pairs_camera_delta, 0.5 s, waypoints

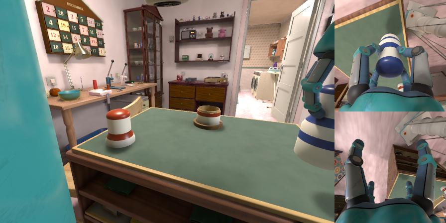R 357 0 -133, 0 95 30, -58 -24 77, 126, tips 0 -73 123, 72 0 123, 0 72 123, -72 0 123. L 252 -2 224, 0 96 30, 10 29 -95, 40, tips 0 26 122, 28 0 122, 0 -28 122, -26 0 122. Base. Head 54 17. Camera 1200, 0 -95 -30

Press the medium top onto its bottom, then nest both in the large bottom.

R: position x=+0 y=+0 z=+1 rotation rx=+0.0 ry=+0.0 rz=-0.1 | L: position x=-30 y=-61 z=+96 rotation rx=-0.1 ry=+0.2 rz=-0.2 grip=-15 thumb thumb_x=+0 thumb_y=-27 thumb_z=-15 index index_x=-37 index_y=-1 index_z=-23 middle middle_x=+0 middle_y=+37 middle_z=-23 ring ring_x=+37 ring_y=-1 ring_z=-23 | base forward=+0 left=+0 turn_left=+0.0 | head pan=-0.1 tilt=+0.0
